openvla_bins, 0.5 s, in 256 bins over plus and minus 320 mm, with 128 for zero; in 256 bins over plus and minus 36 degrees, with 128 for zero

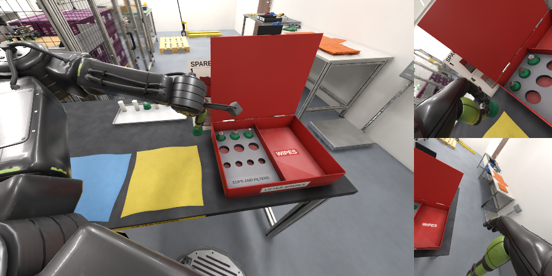R 490 -109 177, 0 70 72, 34 -67 65, 96, tips 15 -12 123, 21 106 124, 4 106 125, -13 107 122, -28 104 102. L -28 -48 516, -11 59 80, -16 78 -60, 6, tips 15 -36 124, 24 -55 126, 6 -60 125, -10 -43 56, -22 -42 51. Base. Head 20 46. Camera 485, 0 -70 -72

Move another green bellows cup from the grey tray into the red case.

128 128 128 128 128 128 255 128 128 128 128 128 128 128 128 128 128 128 128 128 128 128 164 140 131 127 130 130 0 128 128 128 128 128 128 128 128 128 128 128 128 128 128 128 128 128 128 128 128
